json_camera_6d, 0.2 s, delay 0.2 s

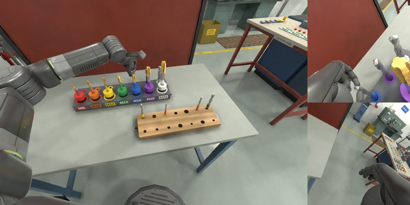R 558 9 219, 1 66 75, 18 -74 65, 96, tips 15 -12 123, 21 106 124, 4 106 125, -13 107 122, -28 104 102. L -110 -158 686, 2 62 79, -18 78 -60, 3, tips 18 -33 107, 18 -58 109, 7 -45 63, -10 -43 56, -22 -42 51. Base. Head 11 46. Camera 529, -1 -66 -75
{"right": {"position": [0.558, 0.009, 0.219], "rotation": [-0.983, -0.133, 0.126, 0.183, -0.740, 0.647], "gripper": 0.096, "thumb": [0.015, -0.012, 0.123], "index": [0.021, 0.106, 0.124], "middle": [0.004, 0.106, 0.125], "ring": [-0.013, 0.107, 0.122], "little": [-0.028, 0.104, 0.102]}, "left": {"position": [-0.110, -0.158, 0.686], "rotation": [0.983, 0.132, -0.131, -0.184, 0.777, -0.602], "gripper": 0.003, "thumb": [0.018, -0.033, 0.107], "index": [0.018, -0.058, 0.109], "middle": [0.007, -0.045, 0.063], "ring": [-0.010, -0.043, 0.056], "little": [-0.022, -0.042, 0.051]}, "base": [0.000, 0.000, 0.000], "head": [0.183, 0.806]}

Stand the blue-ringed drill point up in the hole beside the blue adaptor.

{"right": {"position": [0.558, 0.009, 0.219], "rotation": [-0.983, -0.132, 0.127, 0.183, -0.740, 0.647], "gripper": 0.096, "thumb": [0.015, -0.012, 0.123], "index": [0.021, 0.106, 0.124], "middle": [0.004, 0.106, 0.125], "ring": [-0.013, 0.107, 0.122], "little": [-0.028, 0.104, 0.102]}, "left": {"position": [-0.112, -0.173, 0.670], "rotation": [0.983, 0.132, -0.130, -0.184, 0.776, -0.603], "gripper": 0.010, "thumb": [0.018, -0.027, 0.107], "index": [0.018, -0.064, 0.108], "middle": [0.007, -0.044, 0.065], "ring": [-0.011, -0.042, 0.057], "little": [-0.022, -0.041, 0.052]}, "base": [0.000, 0.000, 0.000], "head": [0.184, 0.806]}
